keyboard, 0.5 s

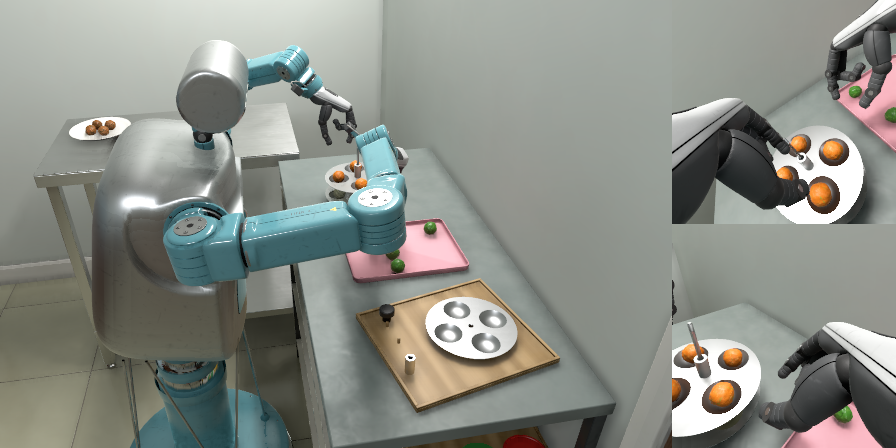R 98 653 1243, -29 83 47, 85 0 53, 21, tips 15 22 124, 15 73 126, 7 43 74. L -3 603 1353, 4 98 -18, -98 1 -20, 22, tips 15 -21 124, 15 -73 125, 6 -43 74. Base. Camera 793, -1 54 84, 100 2 0

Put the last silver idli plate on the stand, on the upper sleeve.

R> d41 f16 s110 k5 e3 l3 x1 L> d53 f23 s100 i1 q2
